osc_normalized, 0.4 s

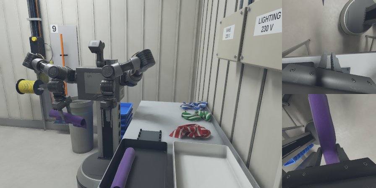R 474 -79 128, -25 7 -97, 92 -28 -26, 44. L 475 204 128, 0 0 -100, -96 29 0, 13. Base. Camera 1474 542 558, -96 -14 -25, -15 99 1

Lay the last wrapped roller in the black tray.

[0.002, 0.002, 0.004, 0.000, 0.000, 0.000, 0.30, 0.000, 0.000, 0.000, 0.000, 0.000, 0.000, 0.77, 0.079, 0.000, 0.000]
